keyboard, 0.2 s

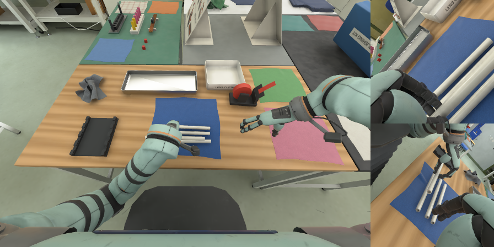R 236 397 206, 0 100 0, -98 0 17, 81, tips 13 -10 103, 18 89 104, 3 90 105. L -38 464 217, -1 100 -1, -2 -1 -100, 9, tips 13 -29 104, 18 -50 105, 4 -51 105. Base. Head 0 52. Camera 1348, 0 86 51, 100 0 0

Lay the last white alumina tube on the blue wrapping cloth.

L> d25 f19 s14 x9
